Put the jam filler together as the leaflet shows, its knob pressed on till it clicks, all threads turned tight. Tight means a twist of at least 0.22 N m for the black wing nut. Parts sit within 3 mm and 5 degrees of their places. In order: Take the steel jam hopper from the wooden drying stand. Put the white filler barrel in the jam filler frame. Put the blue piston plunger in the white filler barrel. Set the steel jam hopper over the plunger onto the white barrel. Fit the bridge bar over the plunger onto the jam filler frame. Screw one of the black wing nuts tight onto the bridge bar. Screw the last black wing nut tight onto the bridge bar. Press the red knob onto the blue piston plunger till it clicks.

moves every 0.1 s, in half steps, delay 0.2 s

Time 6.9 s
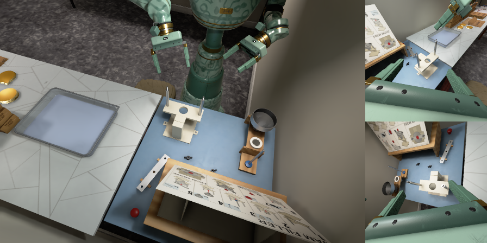C560 R499633387527576441404527492110e429577467 L555630397422547460467523592110e620621486

R630508482473460519500e569536443
R611500490475466515500e560524454
R586500496479472511500e547518465
R561496499486480508500
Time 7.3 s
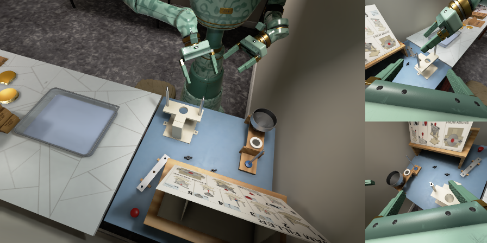C560 R530637382537567436411507456110e447589451 L555630397421547460467523592110e620621486

R534498502492488505500
hold
R502500501
hold
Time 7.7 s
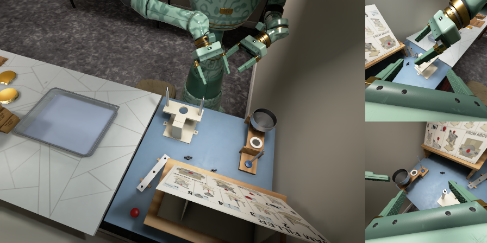C560 R539636382541565435415500447110e452590447 L555630397421547460467523592110e620622486

hold
L502496497497508498468
L501494494492516493500
L504490489486528489500
L507488485482538487500
